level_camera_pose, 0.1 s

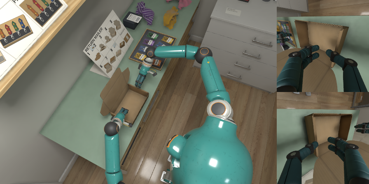R -47 1053 567, -34 80 -49, -35 -59 -72, 25, tips 0 -21 145, 12 21 147, -12 21 147. L -146 1054 357, 14 80 59, -37 59 -72, 17, tips 0 17 145, 12 -17 147, -12 -17 147. Base. Camera 2032, -5 90 44, 100 5 0
R488763392466580451465441428025t500500500i500500500m500500500 L463763339514580559463559428017t500500500i500500500m500500500 B500500500

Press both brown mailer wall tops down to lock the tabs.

R488763392466580451465441428016t500505500i500494500m500495500 L463763339514580559463559428009t500496500i500505500m500505500
